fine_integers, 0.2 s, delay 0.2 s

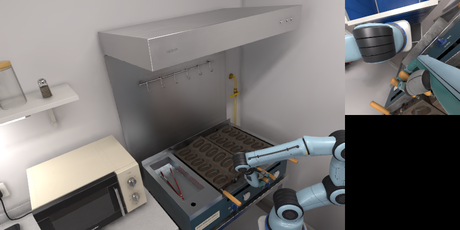R 375 87 915, 67 -68 -29, -22 18 -96, 0, tips 19 54 146, 26 79 153, 5 62 149, -15 66 146, -34 78 132. Camera -684 301 1862, 86 23 -45, 19 -97 -12
37542,8732,91502,-8722,20411,-15395,0,1879,5376,14610,2624,7859,15308,474,6163,14933,-1520,6627,14629,-3421,7820,13228

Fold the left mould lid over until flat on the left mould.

34911,11238,99069,-8298,19997,-15602,0,2107,7457,13614,2323,4359,14208,585,5326,14572,-1451,5866,14357,-3263,6792,12955
